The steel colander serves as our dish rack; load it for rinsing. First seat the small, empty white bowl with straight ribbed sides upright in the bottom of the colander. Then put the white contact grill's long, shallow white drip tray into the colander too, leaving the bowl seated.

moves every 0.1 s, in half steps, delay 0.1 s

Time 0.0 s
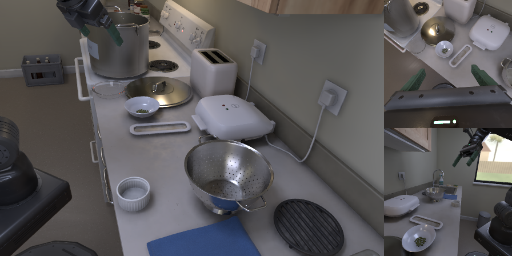C534 R443566447526580554589502454110e339530388

hold
R503506496494494497500
R506516487485482490500
R512526478476470484500
R515534470469460479500
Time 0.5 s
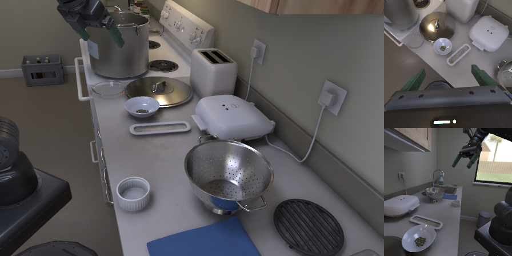C534 R444569444526584548594491466110e341529389

R518542462462452474500
R521546459456446469500
R521546457456442471500
R519546456455440477500
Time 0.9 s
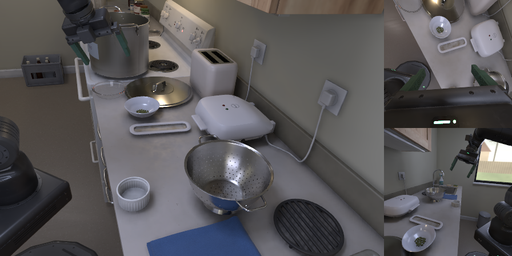C534 R449579434528591532593467513110e343528390

R519544458456438481500
R518544460455436487500
R519544458455436489500
R521542459455436489500
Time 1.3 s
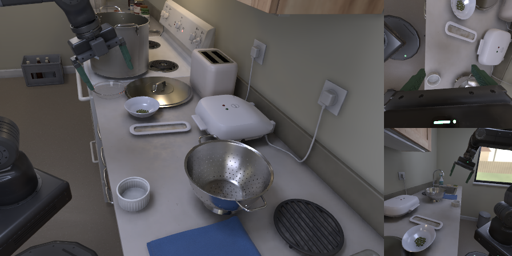C534 R452588426528595516574469560110e347527392

R518540460457436491500
R516540462460434498500
R516540460459434504500
R518540462459432506500
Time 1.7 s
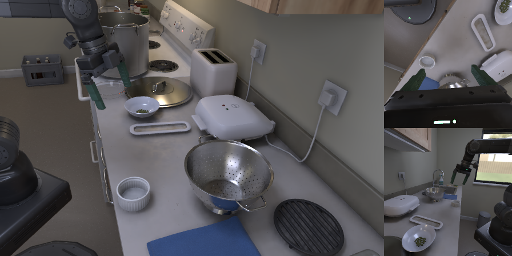C534 R457599416527596497526496596110e353525396

R518538462461432506500
R516538462460434508500
R516536464462432510500
R515536466464432513500
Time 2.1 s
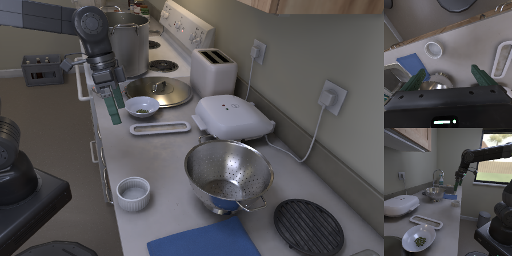C534 R460606408526595484480522596110e358524398

R513536466465432517500
R513536468464432521500
R513536472464434521500
R512536474466434521500
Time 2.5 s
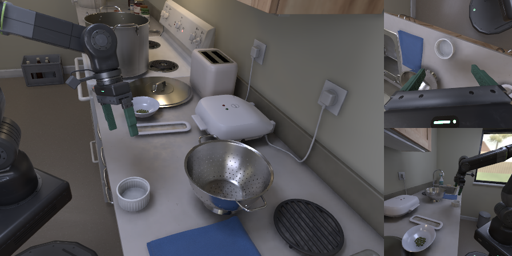C534 R464615400525592470427538557110e368523402

R512538474468432523500
R510540473468432525500
R510542475467434527500
R510544477469434530500
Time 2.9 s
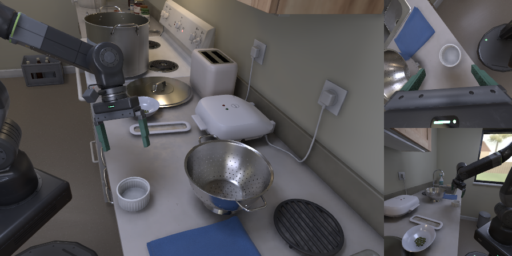C534 R466623394525589462405531510110e374523405

R509542481473440528500
R507536483476446527500
R504530488481456521500
R503522492486468514500
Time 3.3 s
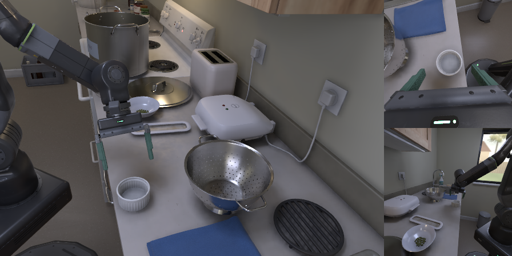C534 R469633390525586455409505460110e385524408

R499514496491482509500
hold
hold
hold
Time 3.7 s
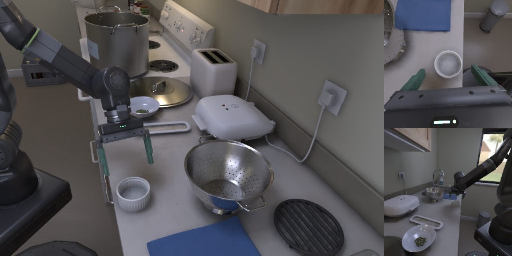C534 R469635389525585453412500452110e387524409

hold
hold
hold
hold
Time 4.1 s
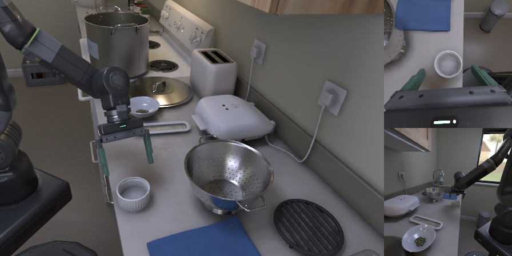C534 R469635389525585453412500452110e387524409

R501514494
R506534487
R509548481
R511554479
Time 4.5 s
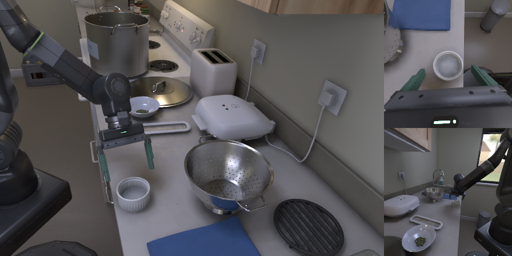C534 R470642387525585453412500453110e394525410

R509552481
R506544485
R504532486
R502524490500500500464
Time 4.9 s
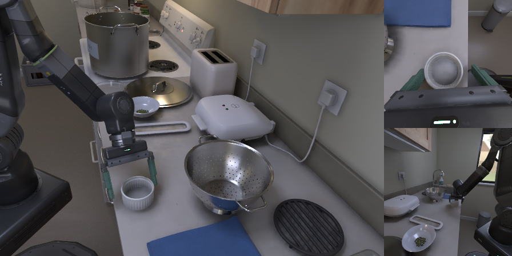C534 R472651383525585453412500452110e403528410

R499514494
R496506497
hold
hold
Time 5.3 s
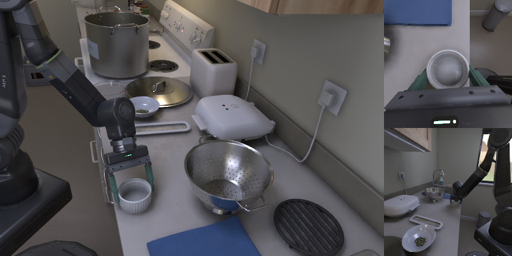C534 R473653383525585454412500452087e406529410

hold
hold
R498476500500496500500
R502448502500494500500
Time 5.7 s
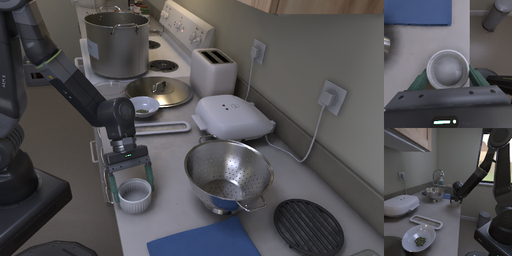C534 R473652382526585454413500451088e404528410

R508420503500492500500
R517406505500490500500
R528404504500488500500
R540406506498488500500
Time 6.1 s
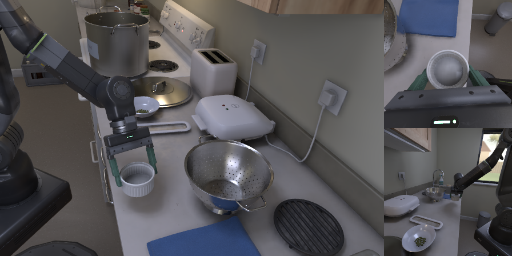C534 R476635383529585456416500446088e393525408

R556416507498488500500
R569426509500488500500
R584444509500488500500
R592460510498488500500
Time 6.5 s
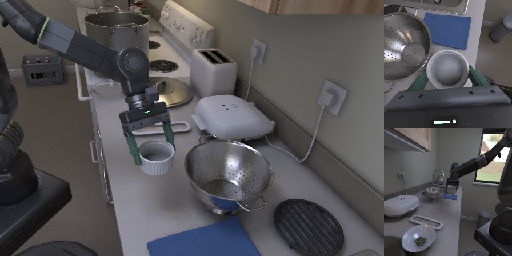C534 R490618384532585459422500438088e389525407

R597476511498488498500
R601488512500486498500
R601496512500486498500
R599502511500488498500
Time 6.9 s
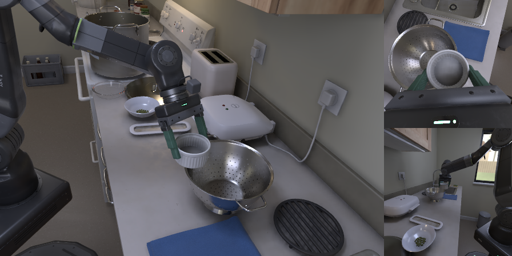C534 R515614387537585463429500430088e409530410

R594508510498488498500
R584516509500490498500
R562520508500492498500
R540518504500494500500
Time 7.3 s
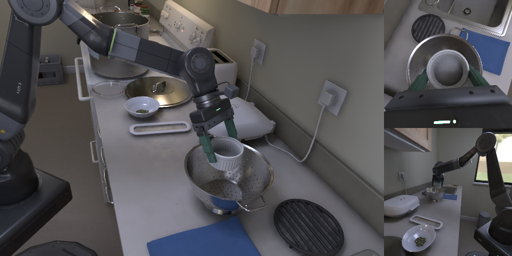C534 R533617389539585465434500425088e421535411

R516510502500496500500
R502502500
hold
hold
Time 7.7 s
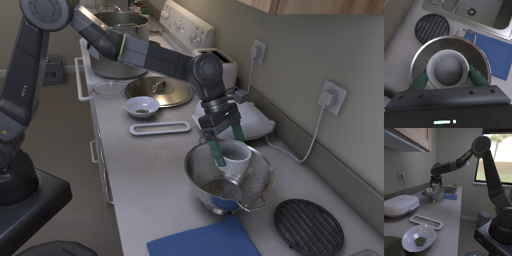C534 R536619389540585466436500423088e426538412

R496518501
R493540503
R493560503
R493570503
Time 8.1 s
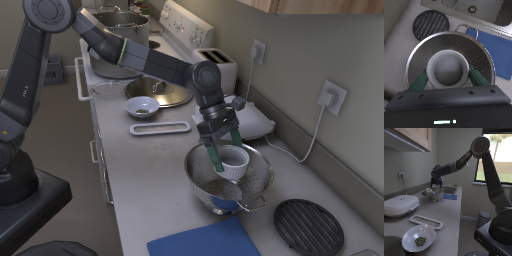C534 R536625389540585466436500423088e428539412

R493572503
R496568501
R496554499500500498500
R496538499
